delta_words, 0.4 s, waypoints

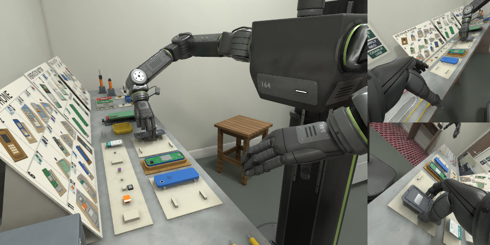R -134 327 813, 1 100 -1, 36 -1 -93, 44, tips 13 10 104, 20 66 105, 6 67 105, -8 33 52, -18 33 47. L 151 217 363, -13 91 40, 97 21 -14, 81, tips 13 10 103, 18 -89 104, 3 -90 105, -11 -90 102, -24 -88 86. Base. Camera 353, -1 34 94, 100 3 0

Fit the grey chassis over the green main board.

R right 22 up 26 near 58 tipaway 0 close 15t500509499i499497500m500497500r500501498l500501498 L right 0 B500500500
